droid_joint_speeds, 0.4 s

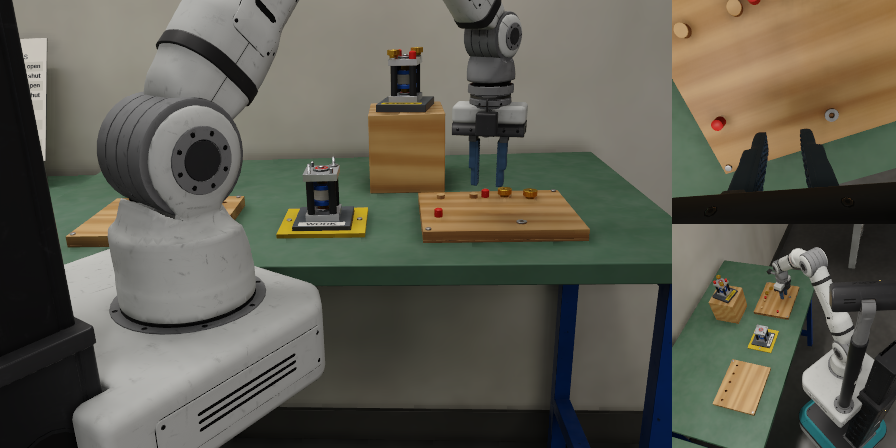R joints 7 36 97 1 47 -27, 620 -69 93, 0 1 -100, 33 -94 -1, 29. Torso joints 522. Base. Camera -334 -542 383, 72 61 -33, 63 -78 -4

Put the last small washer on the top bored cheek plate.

[0.19, 0.23, -0.20, 0.00, -0.03, -0.19, 0.74, 0.000, 0.000, 0.000, 0.000]
